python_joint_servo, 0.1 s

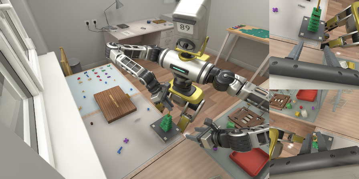R joints 106 28 -101 120 -58 39 -30, 287 81 215, -23 67 -70, 95 31 0, 17. L joints 59 87 -64 120 -51 72 -77, 306 233 156, -14 -69 -71, -98 20 0, 60. Torso joints 342. Base. Camera 763 273 759, -54 -52 -66, -69 72 0
right.servo_j([1.846, 0.486, -1.755, 2.091, -1.012, 0.679, -0.525])
right.gripper.move(0.017)
left.servo_j([1.028, 1.514, -1.120, 2.101, -0.887, 1.257, -1.338])
left.gripper.move(0.060)
torso.move(0.342)
base.move(0.000, 0.000, 0.000)

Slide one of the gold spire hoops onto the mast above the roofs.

right.servo_j([1.837, 0.485, -1.764, 2.092, -1.024, 0.670, -0.526])
right.gripper.move(0.010)
